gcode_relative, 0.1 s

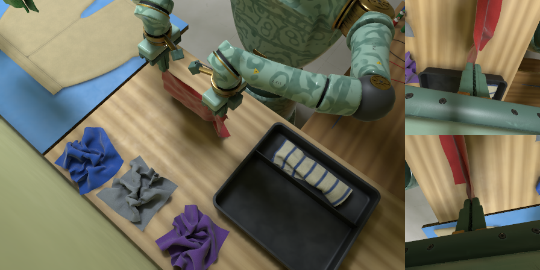R 504 -126 192, 1 1 -100, 100 0 1, 2. L 508 90 191, 0 0 -100, -100 9 0, 2. Base. Camera 856 304 933, -32 -26 -91, -65 76 1

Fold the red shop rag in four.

T1 G91 G1 X-9.1 Y0.2 Z9.9 A0.0 B0.0 C0.0 S0.0
T2 G91 G1 X-9.5 Y-0.2 Z9.7 A0.0 B0.0 C0.0 S0.2
